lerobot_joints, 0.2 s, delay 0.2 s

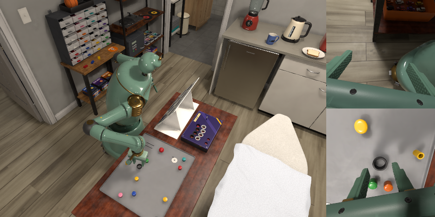R joints 106 138 -82 128 -118 107 -122, 233 -548 775, -1 0 -100, -98 21 1, 46. L joints -63 28 31 129 109 -39 -78, 209 352 558, 49 -42 -77, -65 -76 0, 110. Torso joints 81. Base. Camera 403 -1207 1930, -4 71 -71, 100 8 3
{"right_j1.pos": 106.0, "right_j2.pos": 138.5, "right_j3.pos": -81.8, "right_j4.pos": 128.4, "right_j5.pos": -117.9, "right_j6.pos": 107.4, "right_j7.pos": -121.6, "right_grip.pos": 41, "left_j1.pos": -62.8, "left_j2.pos": 28.0, "left_j3.pos": 31.2, "left_j4.pos": 128.7, "left_j5.pos": 109.2, "left_j6.pos": -38.8, "left_j7.pos": -78.5, "left_grip.pos": 100, "t1.pos": 80.8, "forward.pos": 0.0, "left.pos": 0.0, "turn_left.pos": 0.0}

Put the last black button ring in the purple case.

{"right_j1.pos": 107.0, "right_j2.pos": 137.9, "right_j3.pos": -86.5, "right_j4.pos": 128.7, "right_j5.pos": -119.3, "right_j6.pos": 103.7, "right_j7.pos": -119.4, "right_grip.pos": 41, "left_j1.pos": -62.8, "left_j2.pos": 28.0, "left_j3.pos": 31.2, "left_j4.pos": 128.7, "left_j5.pos": 109.2, "left_j6.pos": -38.8, "left_j7.pos": -78.5, "left_grip.pos": 100, "t1.pos": 80.8, "forward.pos": 0.0, "left.pos": 0.1, "turn_left.pos": 0.0}
